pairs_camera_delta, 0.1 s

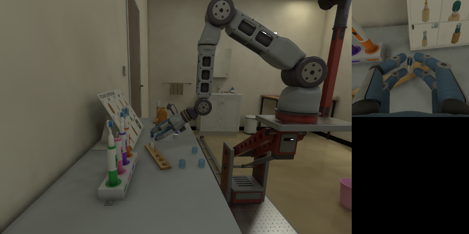R -93 80 870, -85 51 14, 4 -21 98, 14, tips 19 -15 146, 18 15 146, -18 15 147, -18 -15 147. Camera 347, 2 -98 -21

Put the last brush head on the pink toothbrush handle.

position x=-17 y=+7 z=+1 grip=+1 thumb thumb_x=+0 thumb_y=+0 thumb_z=+0 index index_x=+0 index_y=+0 index_z=+0 middle middle_x=+0 middle_y=+0 middle_z=+0 ring ring_x=+0 ring_y=+0 ring_z=+0
